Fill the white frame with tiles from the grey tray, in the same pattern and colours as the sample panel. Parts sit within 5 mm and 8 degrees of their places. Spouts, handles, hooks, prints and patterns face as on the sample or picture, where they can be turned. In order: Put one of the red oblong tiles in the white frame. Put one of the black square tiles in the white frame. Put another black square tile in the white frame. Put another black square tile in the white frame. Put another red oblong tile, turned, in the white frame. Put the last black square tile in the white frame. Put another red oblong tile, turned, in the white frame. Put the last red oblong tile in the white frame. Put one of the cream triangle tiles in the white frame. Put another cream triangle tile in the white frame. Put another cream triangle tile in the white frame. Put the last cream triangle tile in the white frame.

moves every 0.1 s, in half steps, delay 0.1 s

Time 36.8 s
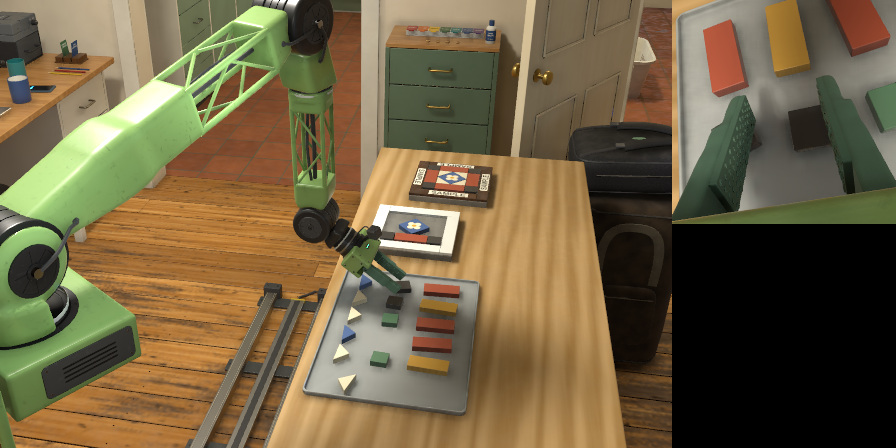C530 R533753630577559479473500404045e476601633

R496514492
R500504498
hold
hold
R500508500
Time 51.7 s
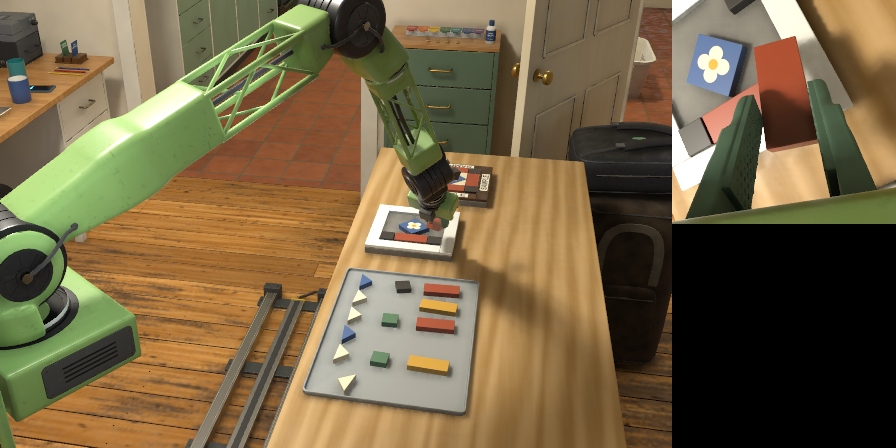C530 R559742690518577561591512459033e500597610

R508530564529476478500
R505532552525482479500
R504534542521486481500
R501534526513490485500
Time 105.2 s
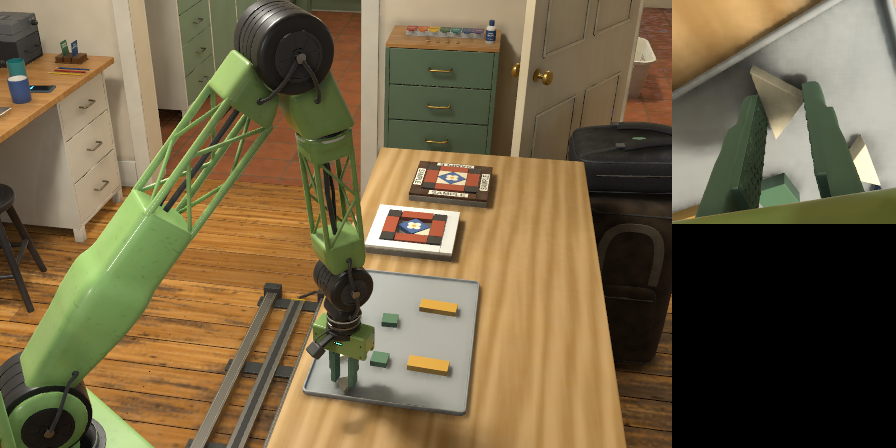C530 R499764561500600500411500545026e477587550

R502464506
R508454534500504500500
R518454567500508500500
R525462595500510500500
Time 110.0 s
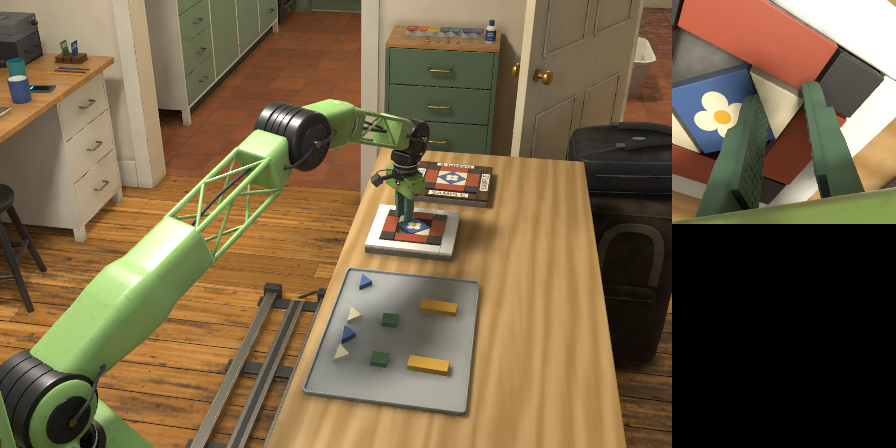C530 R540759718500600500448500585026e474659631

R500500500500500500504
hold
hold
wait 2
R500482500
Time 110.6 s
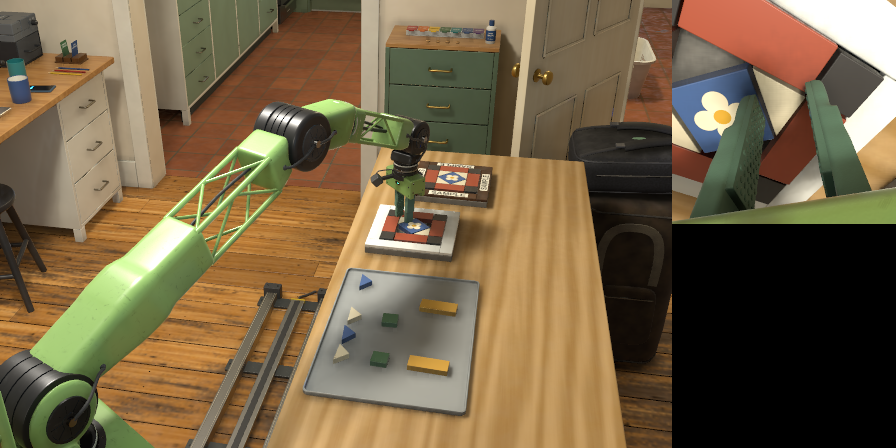C530 R540759718500600500448500585030e474659631

R498462494500498500500
R488452463500494500500
R478454429500488500508
R470460402500484500500
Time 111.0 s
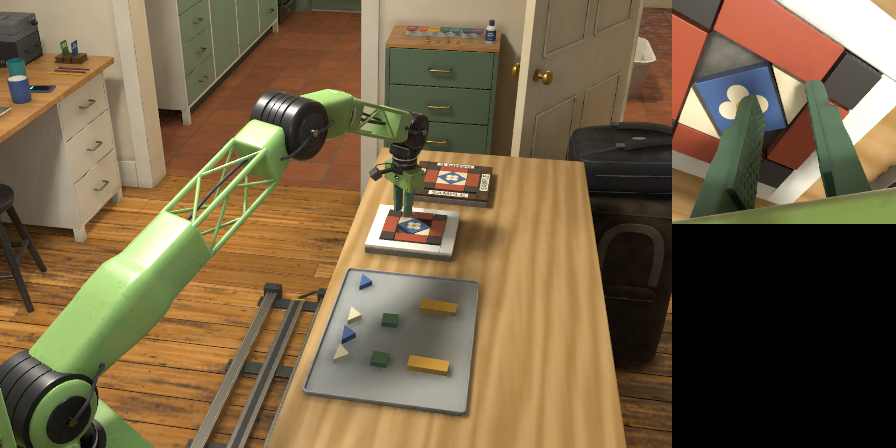C530 R538750710500600500444500583031e472645625

R465472388500482500500
R463484380500482500500
R463486378498480500500
R463490380498480500500
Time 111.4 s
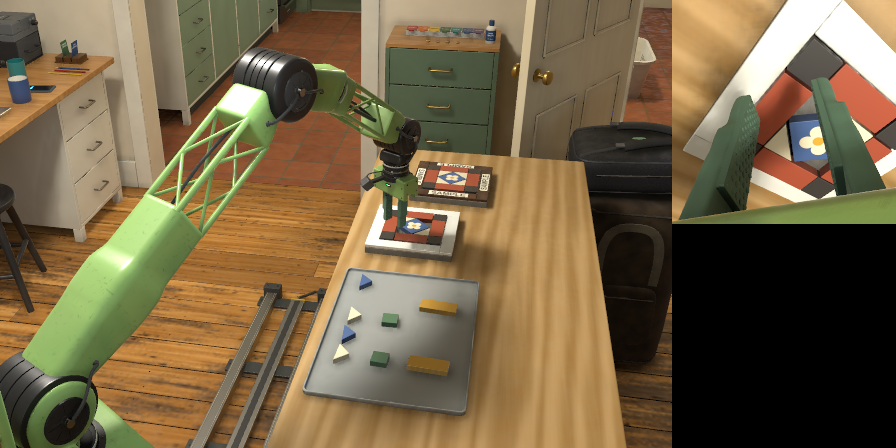C530 R530746685501600501433500574038e467620610

R463494380498480502500
R463496378498480502500
R463500380498482500500
R463500380500482500500
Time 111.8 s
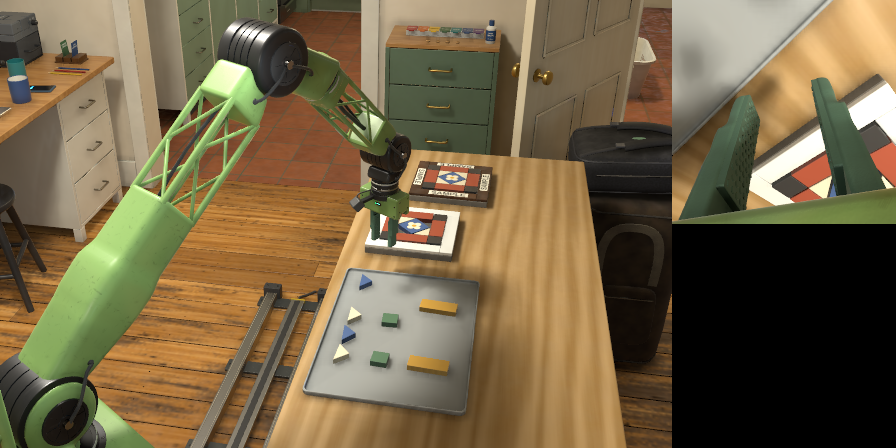C530 R522745659500600500423500564038e463604596

R463502380500480502500
R463504380498480502500
R463506380498480500500
R463508380498482500500
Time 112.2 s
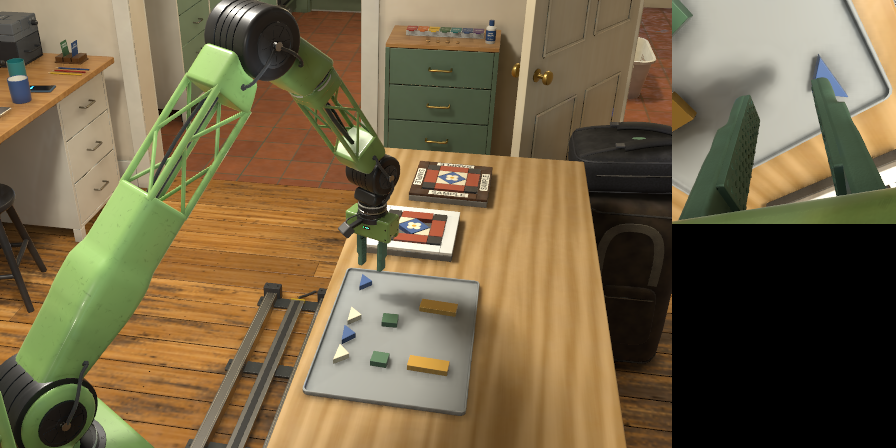C530 R513746633500600501414500551038e461592583

R465510380498482500500
R465514382498480500500
R463516382498480500500
R465520384498482502500
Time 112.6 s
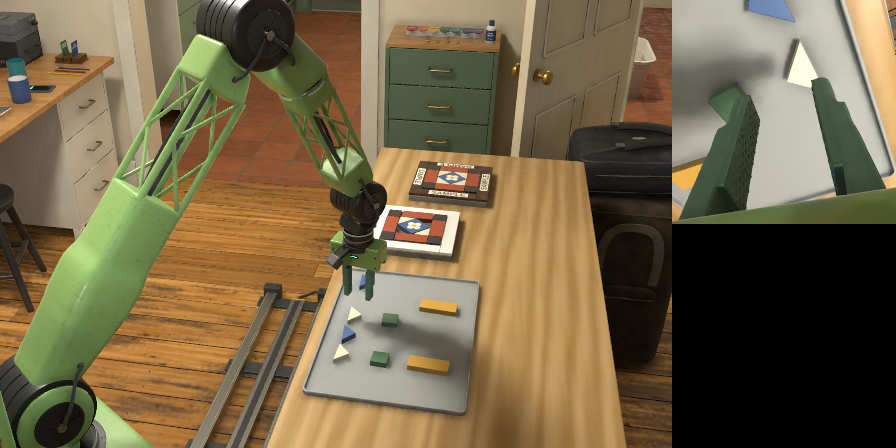C530 R505749607501600500408500538038e461585570

R468524392500484502500
R473530407500486500500
R478530429498488500500
R485530455498492500500
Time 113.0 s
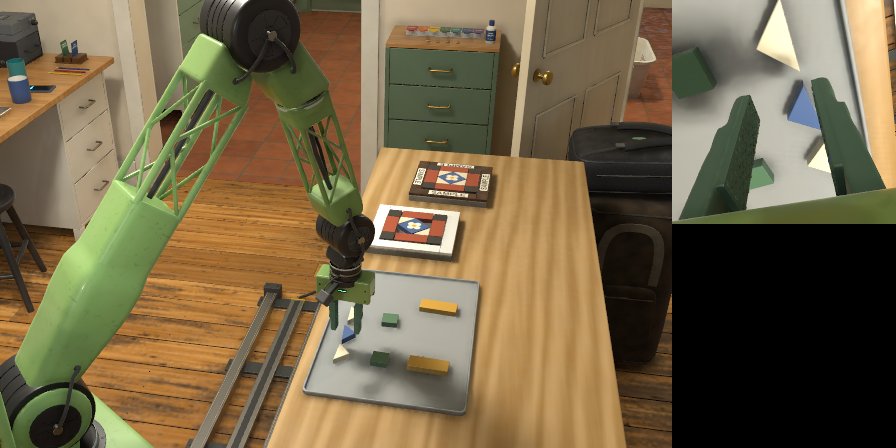C530 R499755587500600501404500528038e465584562

R493526476
R498516492
R500506498
hold
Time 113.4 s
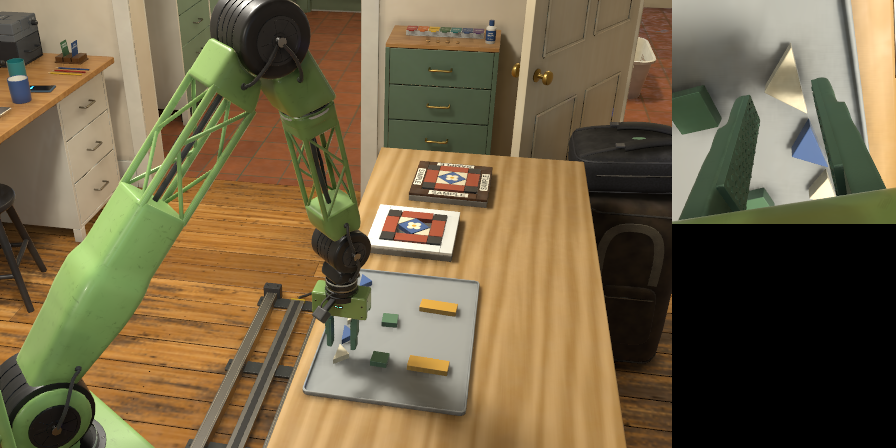C530 R498759583500600500404500527038e467586563

hold
R500506500
R500514500
R502520498
R502520498
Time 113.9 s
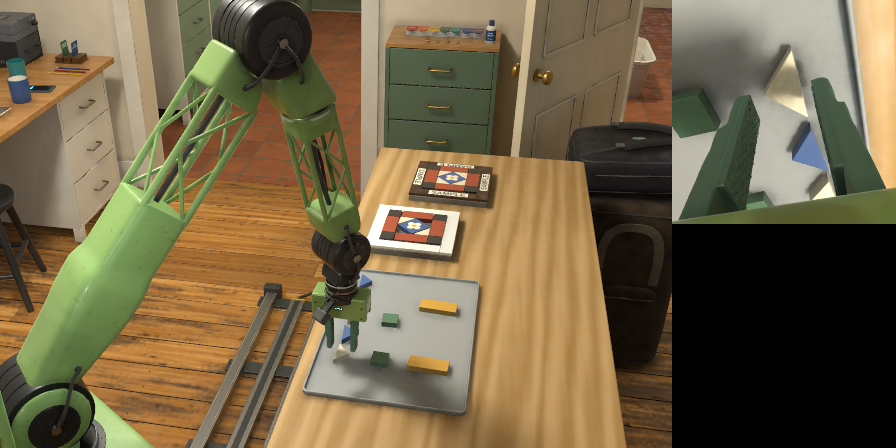C530 R498761583500600500404500527038e469587564

R500518500
R500514500
hold
hold
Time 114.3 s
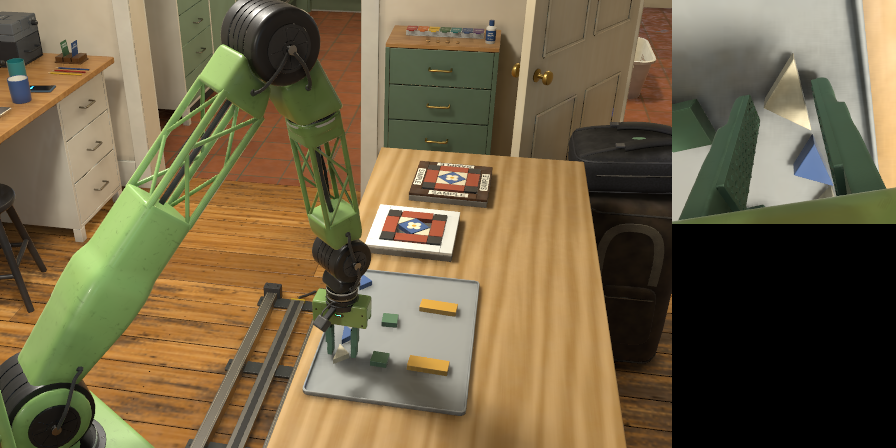C530 R499764583500600500404500527038e471590565

R500500500500500500484
hold
hold
hold
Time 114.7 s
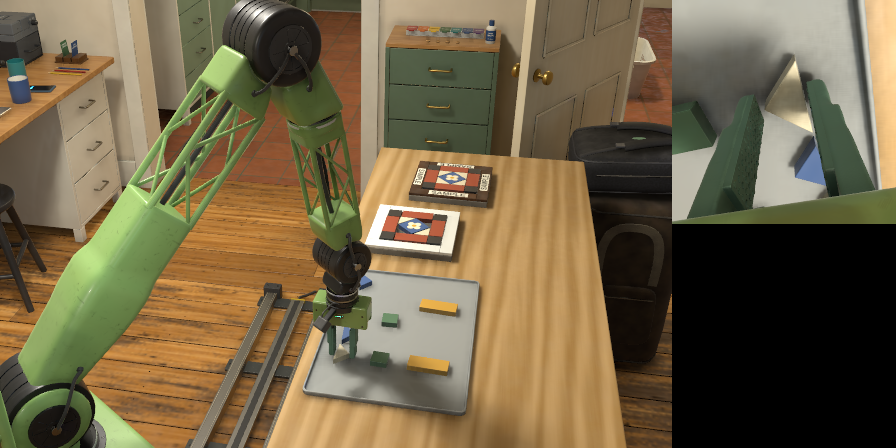C530 R499764583500600500404500527027e471590565

hold
hold
R500480500
R500462506500504500500
R510450533500520500500
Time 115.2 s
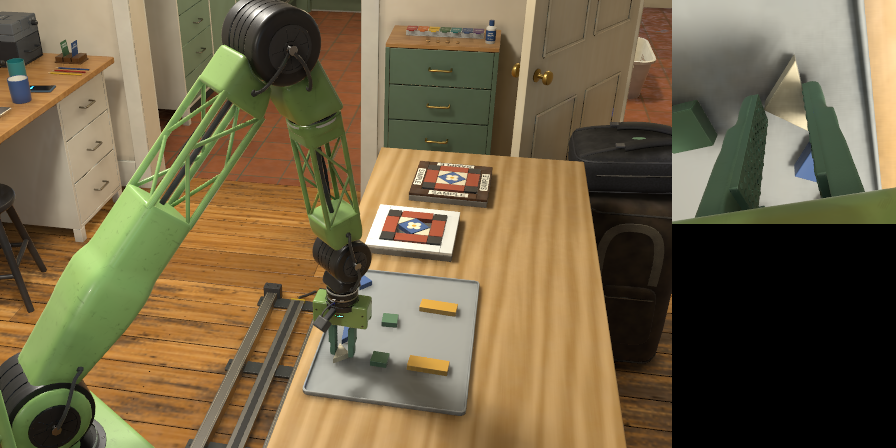C530 R499761583500600500404500527026e468587563

R522452567500536500500
R530458596500550500500
R534466610500560500500
R539478618500564500500
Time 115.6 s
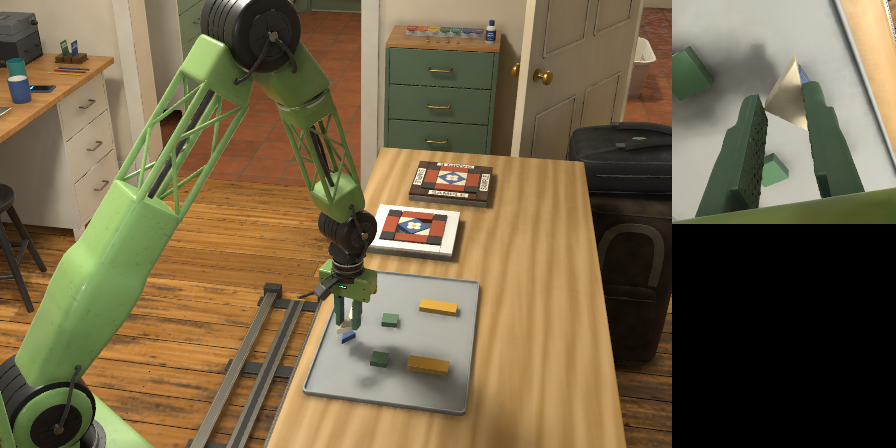C530 R503751599500600500416500554026e462585569

R537482618502566500500
R537484618502566500500
R537488618502566500500
R539492620502566500500
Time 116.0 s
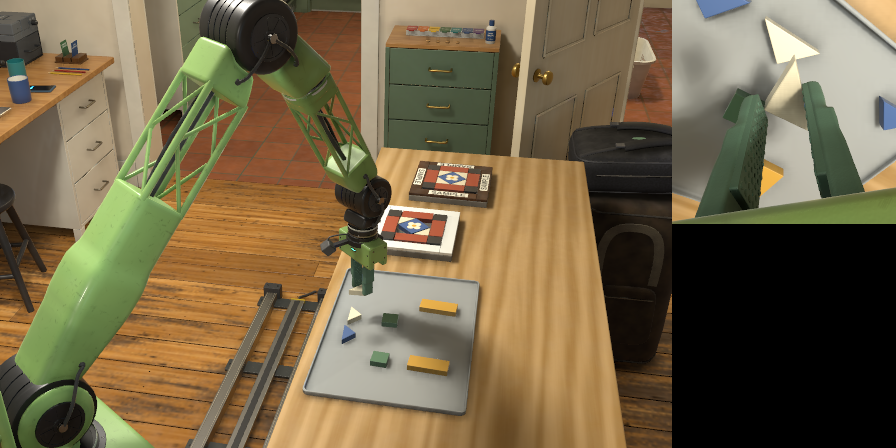C530 R512747625500600500452500588026e462591581

R539494618500566500500
R537496618500566498500
R537498618502566498500
R539500620502566498500
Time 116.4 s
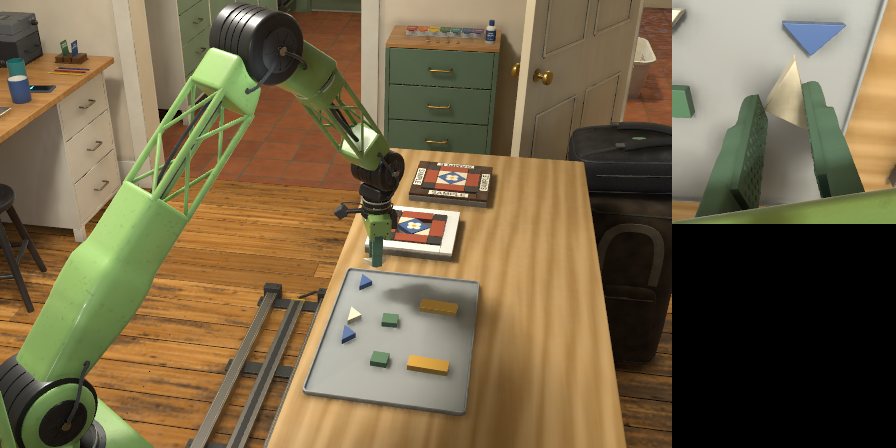C530 R520746651500600499500501600026e464602594

R541504620502566500500
R537508620502566500500
R537510616502566500500
R537516614502564498500
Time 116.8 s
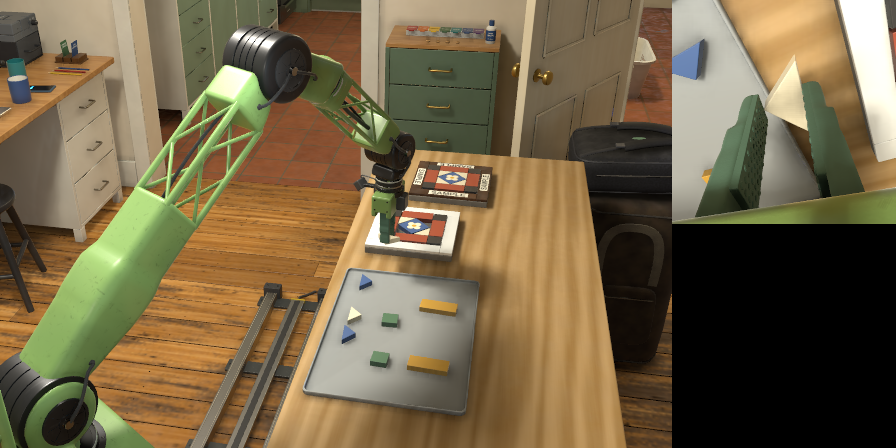C530 R528747676499600500548501588026e467618608

R536522610500560498500
R531526592500550500500
R524530571502540500500
R515530545502526498500
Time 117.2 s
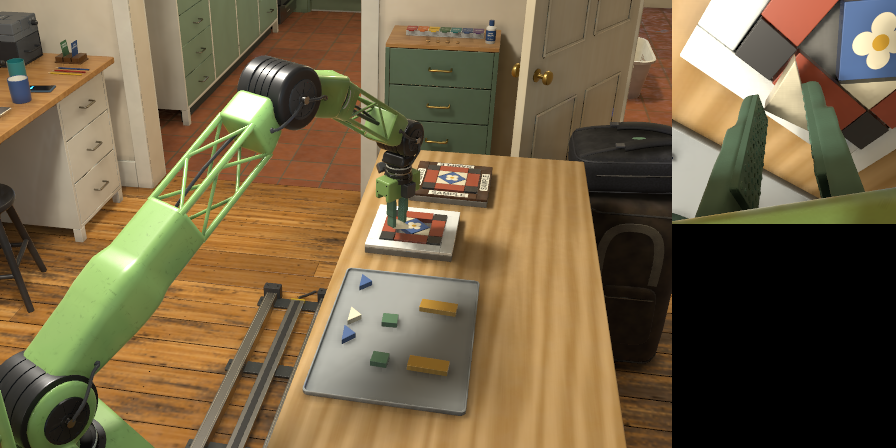C530 R535751698499600499579501561026e471636620

R507526524502514498500
R504516508
hold
hold
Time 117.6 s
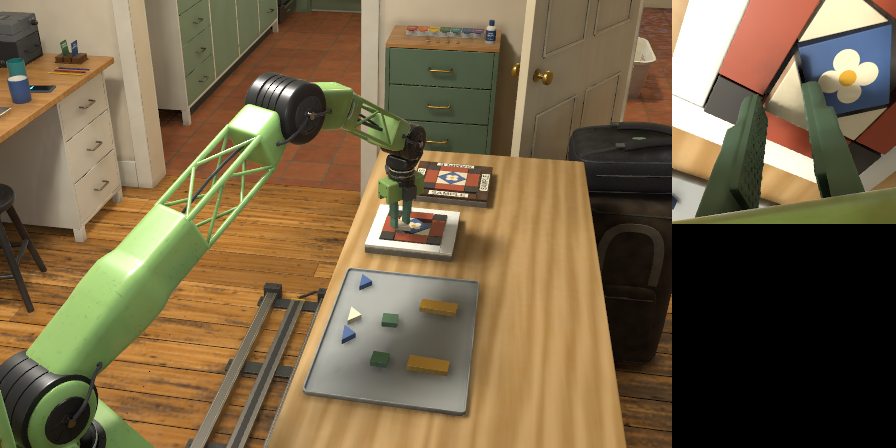C530 R536756703500600500585500553026e472640622

hold
R500502500
R500504498
R498506498
R500506500
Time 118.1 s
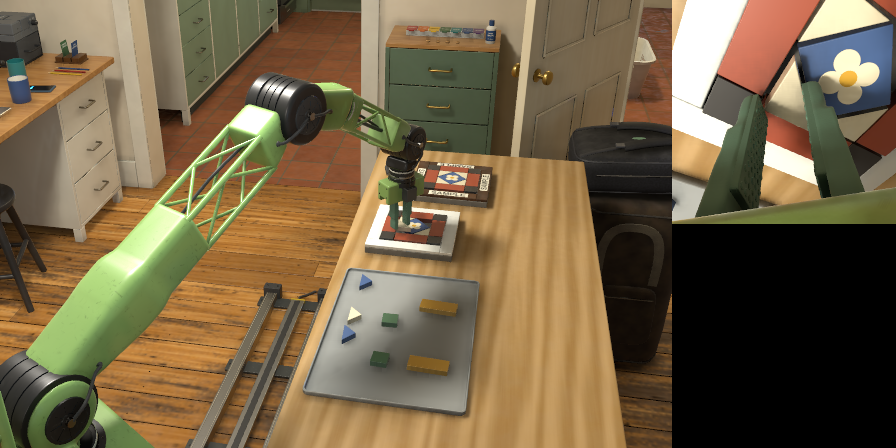C530 R536756703500600500585500553026e472640622

R500506500
R500508500
R500508500
R500508502
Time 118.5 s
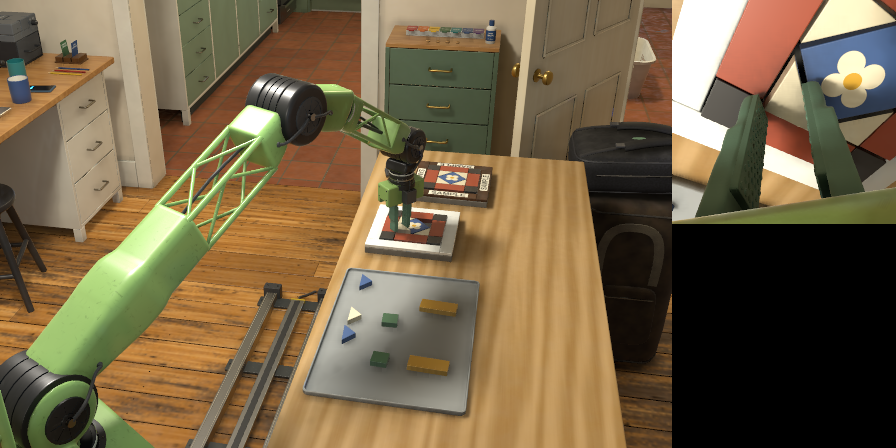C530 R536758702500600500584500553026e472641622

R500506500
hold
hold
hold
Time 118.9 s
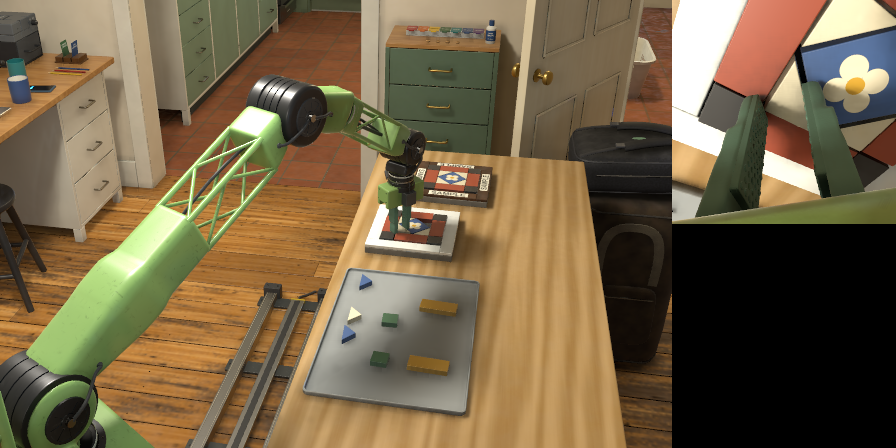C530 R536759703500600500584500553026e472641622

R500500500500502500510
R500500500500502500504
hold
hold
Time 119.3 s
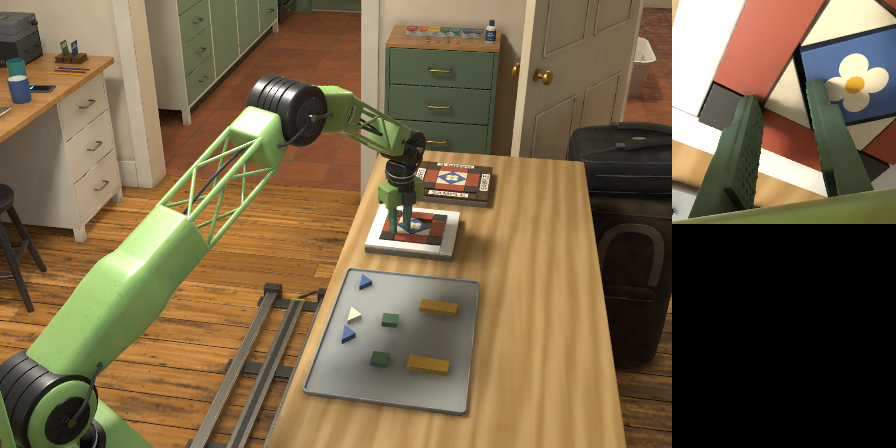C530 R536759703500600500585500553031e472641622

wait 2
R500484500
R500466496
R490456471500506500500
R479460441500514500508
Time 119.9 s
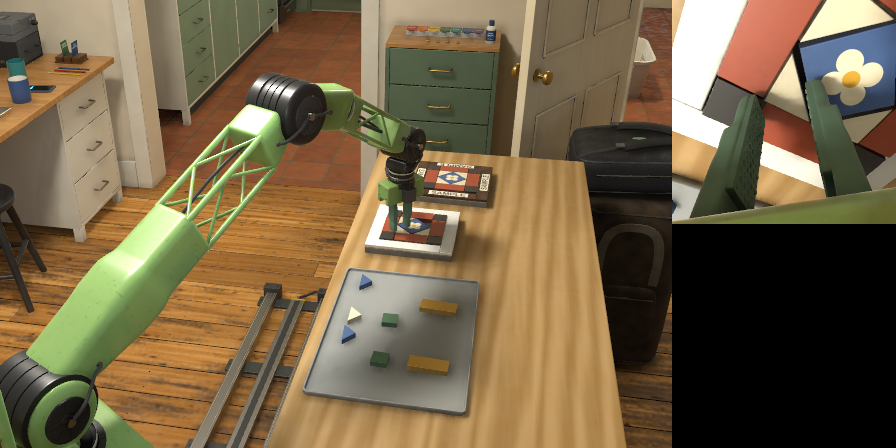C530 R536754702500600500585499552031e471636620

R469466414500522500500
R462476398500526502500
R460488390498526502500
R459492388498526500500
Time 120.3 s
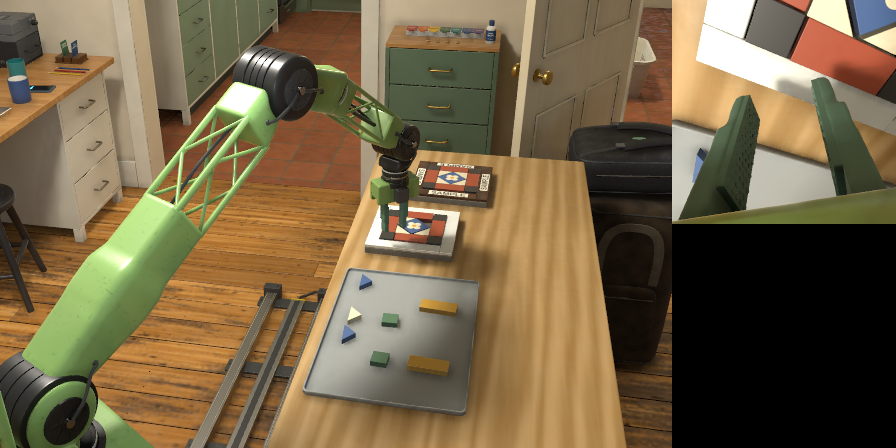C530 R529748682500600501593500537039e467617608

R460498390498528500500
R460500390500528502500
R462504390500526502500
R462506388498526500500
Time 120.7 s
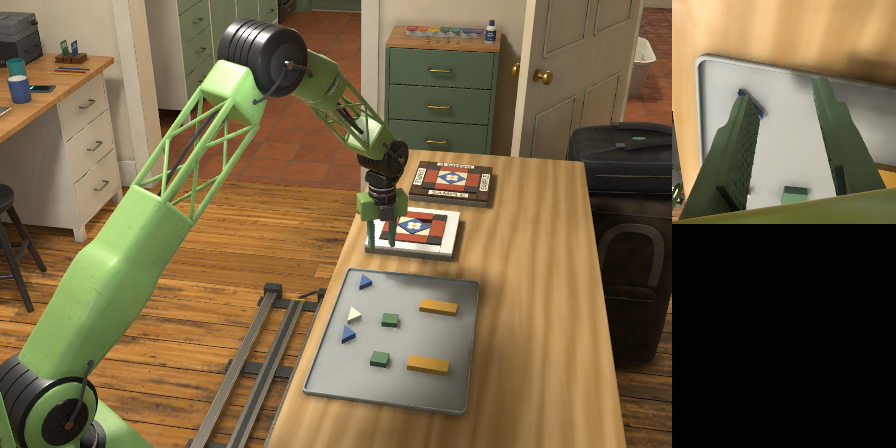C530 R520748658500600501598500518039e463603595

R460510390498528500500
R462514392498528502500
R464518396498526502500
R464522404498524500500
